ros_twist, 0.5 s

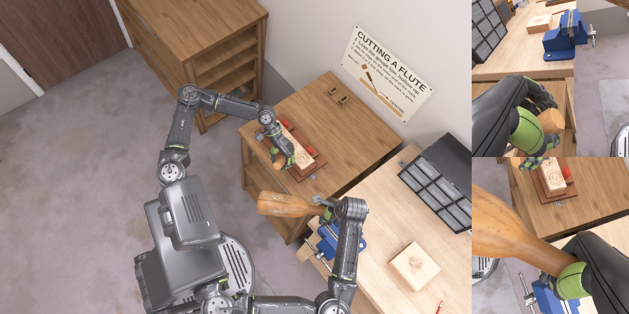R 472 -84 1098, -37 -27 -89, 52 73 -44, 0, tips 13 52 117, 20 40 121, 5 35 117, -11 44 118, -27 47 108. L 448 200 1001, -27 -27 -92, -64 77 -4, 32, tips 5 -20 123, 22 -65 125, 5 -68 125, -13 -68 123, -27 -65 109. Base. Camera 107 -254 2278, 14 39 -91, 93 -37 -2

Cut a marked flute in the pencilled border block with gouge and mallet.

right_twist: {linear: {x: 0.001, y: -0.001, z: 0.000}, angular: {x: 0.00, y: 0.00, z: 0.00}}
right_gripper: {position: 0.000}
right_thumb: {thumb_x: 0.000, thumb_y: 0.000, thumb_z: 0.000}
right_index: {index_x: 0.000, index_y: 0.000, index_z: 0.000}
right_middle: {middle_x: 0.000, middle_y: 0.000, middle_z: 0.000}
right_ring: {ring_x: 0.000, ring_y: 0.000, ring_z: 0.000}
right_little: {little_x: 0.000, little_y: 0.000, little_z: 0.000}
left_twist: {linear: {x: 0.057, y: -0.148, z: -0.021}, angular: {x: 0.18, y: -0.32, z: -0.44}}
left_gripper: {position: 0.017}
left_thumb: {thumb_x: 0.000, thumb_y: 0.000, thumb_z: 0.000}
left_index: {index_x: 0.000, index_y: 0.000, index_z: 0.000}
left_middle: {middle_x: 0.000, middle_y: 0.000, middle_z: 0.000}
left_ring: {ring_x: 0.000, ring_y: 0.000, ring_z: 0.000}
left_little: {little_x: 0.000, little_y: 0.000, little_z: 0.000}
cmd_vel: {linear: {x: 0.000, y: 0.000}, angular: {z: 0.000}}
